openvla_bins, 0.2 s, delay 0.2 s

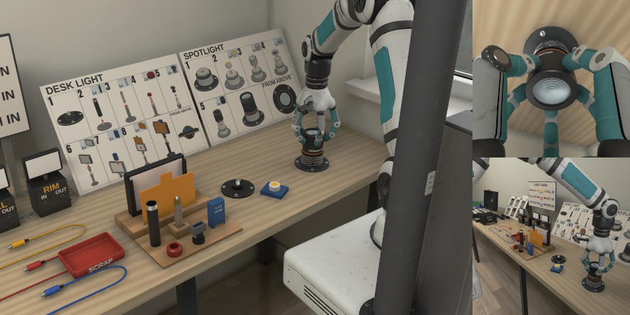R 216 -60 1490, 2 88 47, -19 -46 87, 53, tips 0 -34 146, 33 -11 146, 20 29 146, -20 28 146, -32 -11 146. Base. Camera 753, -2 -88 -48

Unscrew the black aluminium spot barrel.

128 128 128 127 55 88 61 128 128 128 128 128 128 128 128 128 128 128 128 128 128 128 128 128 128
